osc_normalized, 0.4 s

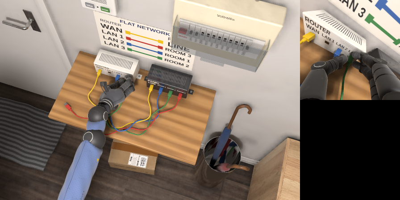R 733 -646 55, 81 -33 -49, -9 -89 45, 12, tips 0 -18 176, 15 15 177, -15 17 178. Base. Camera 35 -766 1432, 40 0 -91, 0 -100 0

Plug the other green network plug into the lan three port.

[0.007, -0.001, -0.005, 0.000, 0.000, 0.000, 0.76, 0.000, -0.002, 0.004, 0.000, 0.026, 0.005, 0.000, 0.000, 0.000, 0.000, 0.000, 0.000]
